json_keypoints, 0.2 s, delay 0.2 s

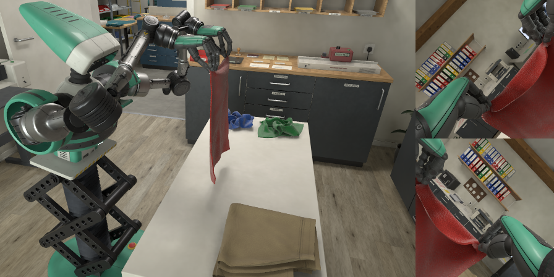R 507 94 1265, 55 4 -83, 78 32 53, 0, tips 14 38 125, 20 51 126, 4 55 126, -13 47 122, -28 49 109. L 488 315 1261, 55 5 -84, -82 20 -53, 0, tips 13 -43 124, 21 -45 124, 4 -52 126, -13 -47 122, -28 -49 109. Base. Camera 801 -826 1520, -28 84 -47, 95 32 2
{"right": {"points": [441.0, 88.7, 1365.6, 499.0, 90.5, 1260.1, 514.9, 97.1, 1270.9], "thumb": [14.3, 37.9, 125.4], "index": [20.3, 51.5, 125.9], "middle": [4.5, 55.0, 126.3], "ring": [-12.6, 47.0, 121.8], "little": [-27.8, 48.8, 109.2]}, "left": {"points": [422.3, 309.7, 1361.3, 479.7, 317.1, 1255.7, 496.2, 313.2, 1266.3], "thumb": [12.6, -42.7, 124.3], "index": [20.6, -45.5, 124.0], "middle": [3.5, -52.4, 125.7], "ring": [-12.8, -47.4, 121.7], "little": [-28.0, -49.2, 109.3]}, "base": [0.0, 0.0, 0.000]}

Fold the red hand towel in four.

{"right": {"points": [440.9, 88.7, 1365.6, 499.1, 90.5, 1260.2, 514.7, 97.0, 1270.9], "thumb": [19.2, 74.9, 107.4], "index": [18.8, 31.7, 117.4], "middle": [5.0, 43.5, 120.9], "ring": [-12.6, 46.8, 121.7]}, "left": {"points": [422.1, 309.7, 1361.4, 479.6, 317.2, 1255.8, 496.1, 313.2, 1266.4], "thumb": [19.7, -75.9, 106.7], "index": [18.8, -30.5, 116.3], "middle": [4.8, -41.1, 120.0], "ring": [-12.8, -47.3, 121.7], "little": [-27.9, -49.1, 109.3]}, "base": [0.1, -0.1, 0.000]}
